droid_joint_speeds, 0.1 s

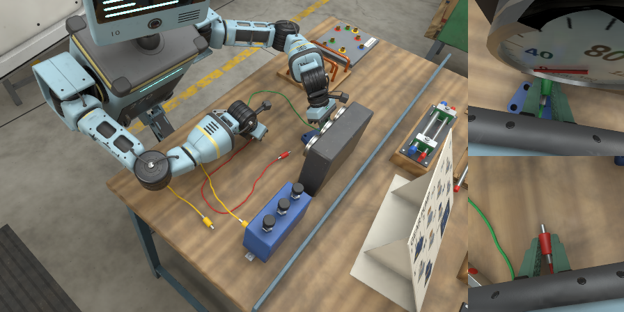R joints 108 -1 -79 88 80 -69 -8, 443 191 16, -4 53 -85, 100 6 0, 16. L joints 111 57 -74 100 63 -75 47, 637 342 57, 53 2 -84, 6 -100 1, 16. Torso joints 338. Base. Camera 899 -490 928, -38 48 -79, 72 69 6

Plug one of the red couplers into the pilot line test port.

[0.12, 0.13, 0.11, 0.19, -0.16, -0.07, 0.66, 1.00, 0.00, 0.00, 0.00, 0.01, 0.00, 0.00, 0.01, 1.00, 0.000, 0.000, 0.000, 0.00]
